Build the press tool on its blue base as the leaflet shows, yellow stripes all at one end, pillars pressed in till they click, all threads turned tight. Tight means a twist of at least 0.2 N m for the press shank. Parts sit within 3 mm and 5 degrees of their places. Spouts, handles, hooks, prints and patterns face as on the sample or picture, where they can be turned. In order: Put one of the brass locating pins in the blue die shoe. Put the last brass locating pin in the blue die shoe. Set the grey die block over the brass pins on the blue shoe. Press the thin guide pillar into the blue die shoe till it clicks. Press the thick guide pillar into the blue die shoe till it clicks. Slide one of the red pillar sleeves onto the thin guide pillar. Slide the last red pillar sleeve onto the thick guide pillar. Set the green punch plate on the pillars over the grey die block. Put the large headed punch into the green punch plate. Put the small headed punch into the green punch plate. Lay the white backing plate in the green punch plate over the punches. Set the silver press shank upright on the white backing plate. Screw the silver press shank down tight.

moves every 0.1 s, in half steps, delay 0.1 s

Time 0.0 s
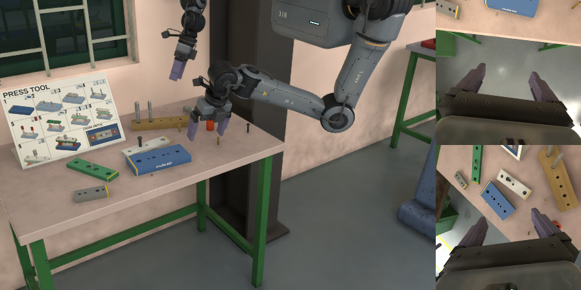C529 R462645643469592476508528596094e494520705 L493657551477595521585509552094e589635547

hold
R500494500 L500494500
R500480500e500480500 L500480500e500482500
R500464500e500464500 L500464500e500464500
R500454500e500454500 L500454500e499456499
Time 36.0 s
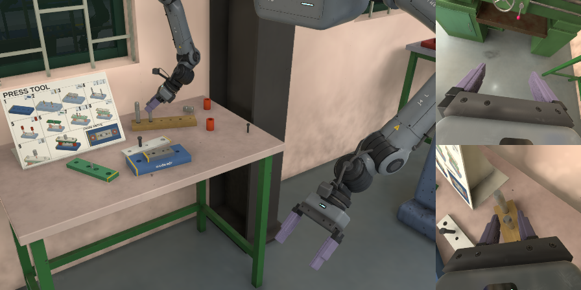C529 R428692681429570501501500600039e456570681 L544667433441567456440500580094e633561468

hold
hold
hold
hold
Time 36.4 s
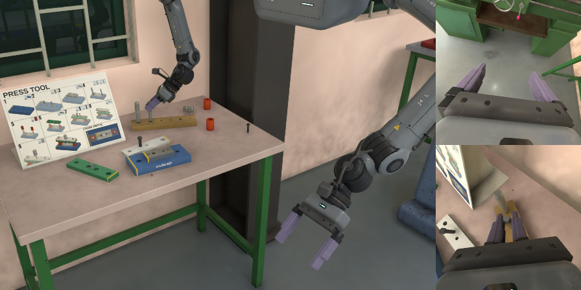C529 R428692681429570501501500600018e456570681 L544667433441567456440500580094e633561468

hold
R500476500
R501450499
R504428490499498501500
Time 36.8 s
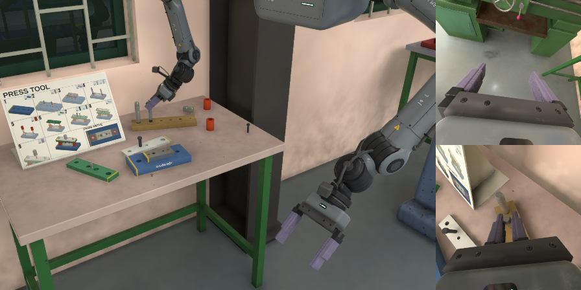C529 R428687680429570501501499600018e455565683 L544667433441567456440500580094e633561468

R512420473499494501500
R527448444500490500500
R540484418499486501500
R548504403499482501500
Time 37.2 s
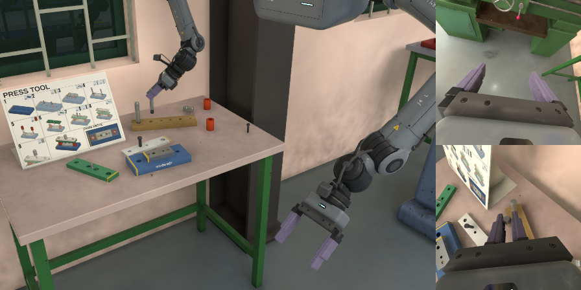C529 R434676669429570495494500600018e455558685 L544667433440567456440500580094e633561468

R550508404500482500500
R547506407500482500500
R548506406500482500500
R548506406499484501500
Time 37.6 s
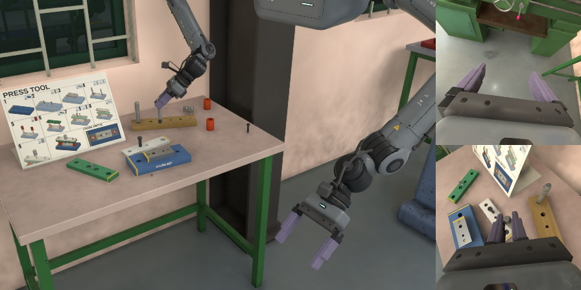C529 R443677651430570487482500598018e455566682 L544667433441567456440500580094e633561468

R550506404499484501500e519558485
R548506406500482500500e529552494
R550506407500482500500e534552499
R547508407500482500500e540554498
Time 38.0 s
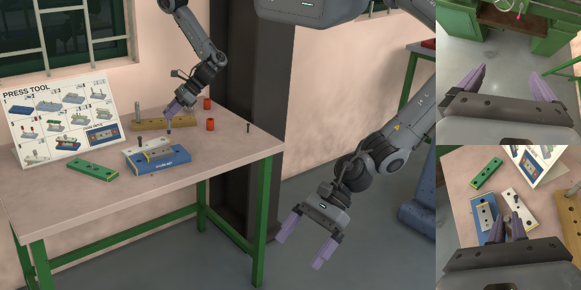C529 R456679627432570477467500595018e461581679 L544667433441567456440500580094e633561468

R543514415500484500500e544554497
R529528445499490501500e538542497
R513536477e525530493
R504524493500498500500
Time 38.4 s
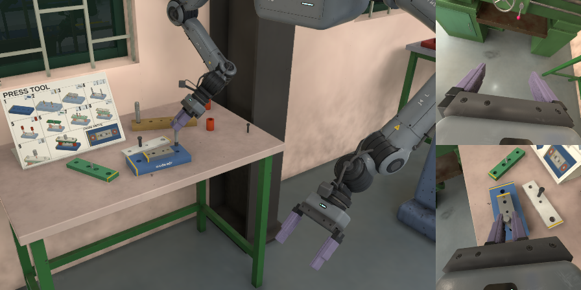C529 R462685614434570472460500592018e469591677 L544667433441567456440500580094e633560468

R500508497
hold
hold
R500508503499500499500
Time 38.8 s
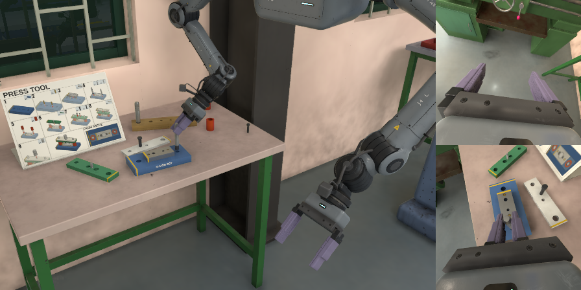C529 R462686614434570471460500592018e469592677 L544667433441567456440500580094e633561468

R500518503497500497500
R500520503
R500520500
R501522501
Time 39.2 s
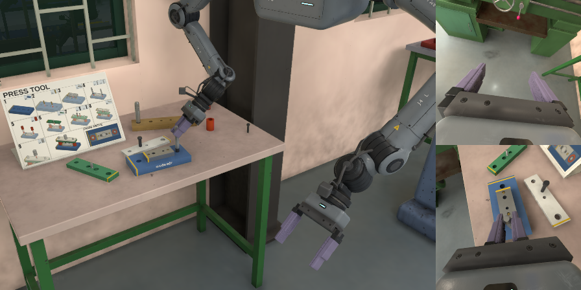C529 R462690614435570470460502592018e470593676 L544667433441567456440500580094e633561468

R504524501
R507524501
R510522504
R512524505
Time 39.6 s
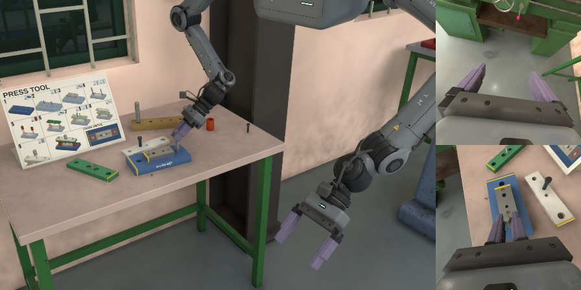C529 R462693614434569470460502592018e472595675 L544667433440567456440500580094e633560468

hold
R513524507
hold
R512522505
R506512505
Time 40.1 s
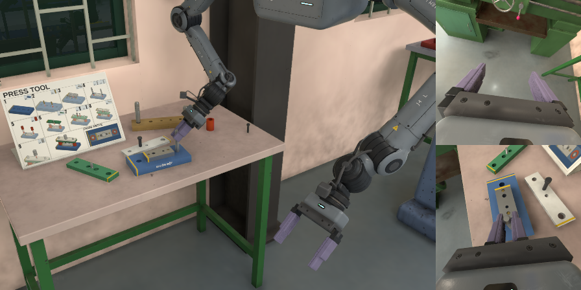C529 R462693614434568470460502592018e472596675 L544668433440567456440500580094e633561468

R500500503
R500498503
hold
hold
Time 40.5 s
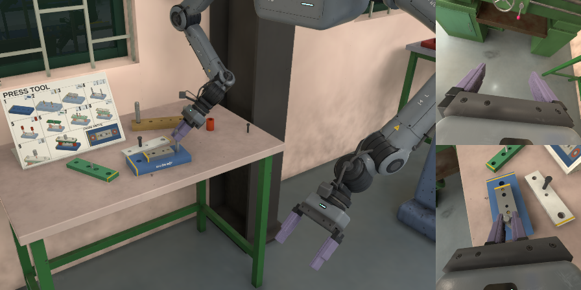C529 R462693614435570470460502592018e471594676 L544667433440567456440500580094e633561468

hold
R499498501501500499510
R499498501501500499507
hold
hold
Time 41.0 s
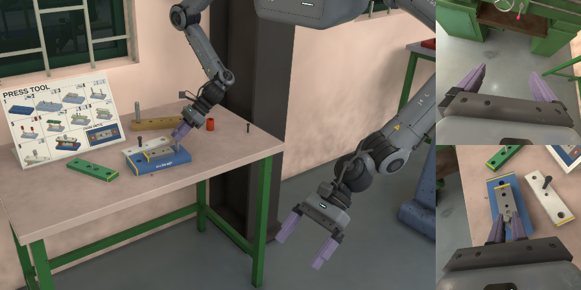C529 R462693614435570470460502592023e471594676 L544667433441567456440500580094e633560468

R500496500
R500476500
R500452500500500500518
R500424503
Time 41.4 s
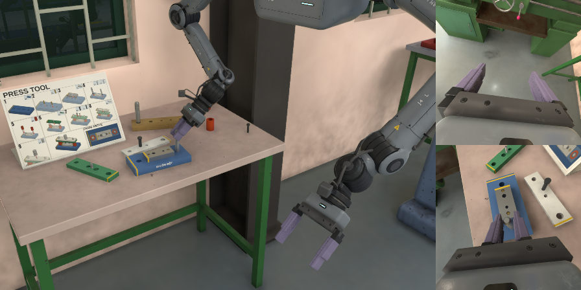C529 R462689614436571471460502592025e469591678 L544667433441567456440500580094e633561468

R496406507e493452540
R483404522e498436552
R471414541499502501500e485420546
R453440560500504503500e467410530
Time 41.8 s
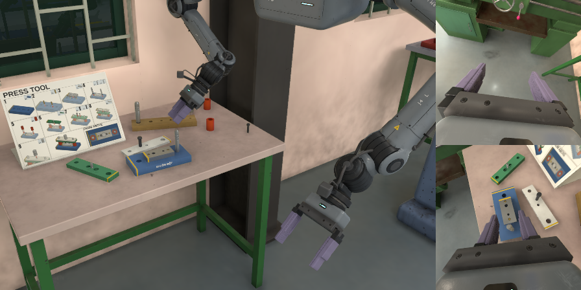C529 R460669618436571471460502592043e466577687 L544667433441567456440500580094e633561468

R441472576500506503500
R436498585500506500500
R436512588500504500500
R436516588500504500500
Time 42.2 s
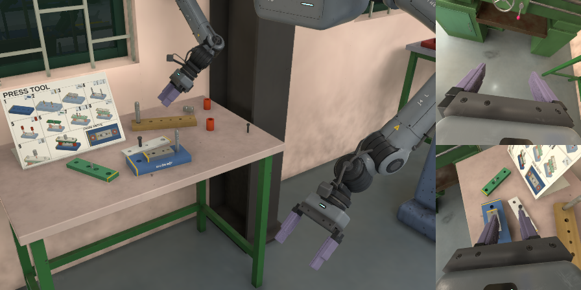C529 R447664634434570474464501593043e459558689 L544667433440567456440500580094e633561468

R439518588500506500500
R437516586501506501500
R437516586503506500500
R439516585501506499500
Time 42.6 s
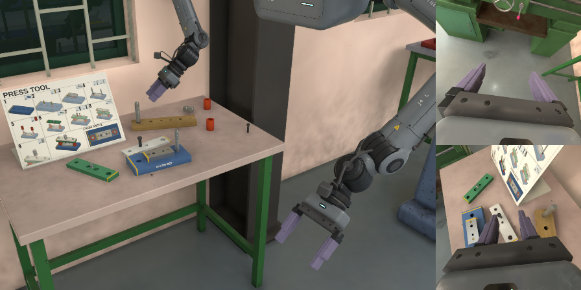C529 R434667651433570476467501594043e457551689 L544667433440567456440500580094e633561468

R437516586500506500500
R439520585501506501500
R444526576501506501500
R465534550
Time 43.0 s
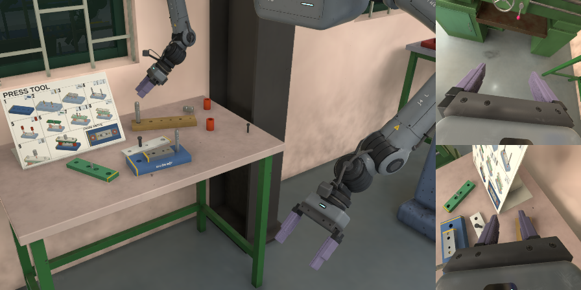C529 R420671670432570479471500596043e456549689 L544667433440567456440500580094e633561468

R485540522
R497528506
hold
R499500501
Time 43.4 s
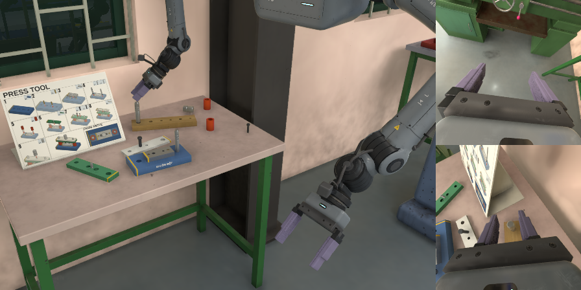C529 R415678677431570480473500596043e458555690 L544667433441567456440500580094e633561468

hold
R501502499
R501516499
R500530500501500499500
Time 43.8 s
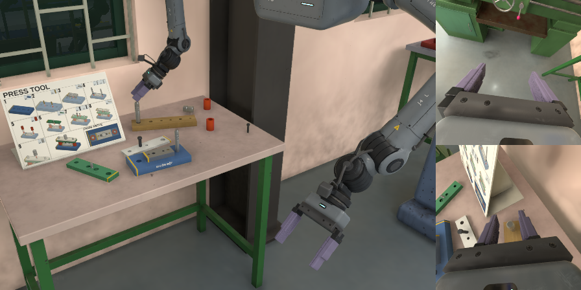C529 R415679678431570480473500596043e459557690 L544667433441567456440500580094e633561468

R500540500
R500544500
R500542500
R500534500
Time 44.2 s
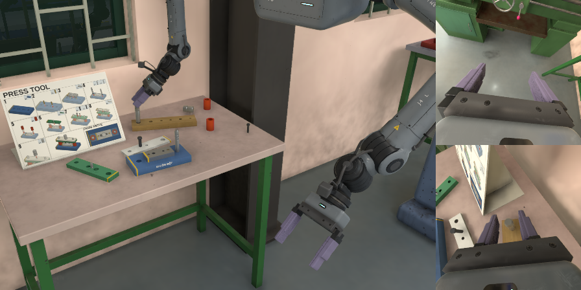C529 R415688677431570481473500596043e462565689 L544667433441567456440500580094e633561468

R500522500
R500512500
hold
hold
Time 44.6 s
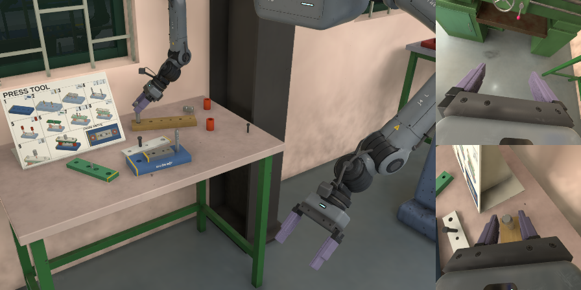C529 R415692678431570481473500596043e463568689 L544667433441567456440500580094e633561468

R500500500500500500465
hold
hold
hold
hold
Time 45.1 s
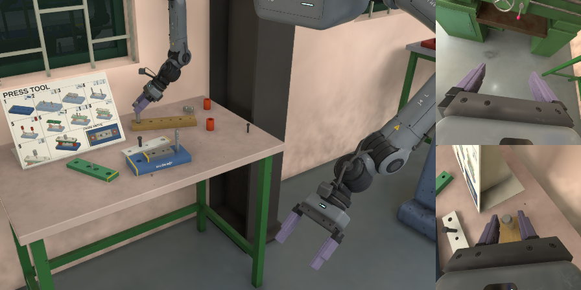C529 R415692678431570481473500596033e463569689 L544667433441567456440500580094e633561468

hold
hold
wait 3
R500476500
R501448499
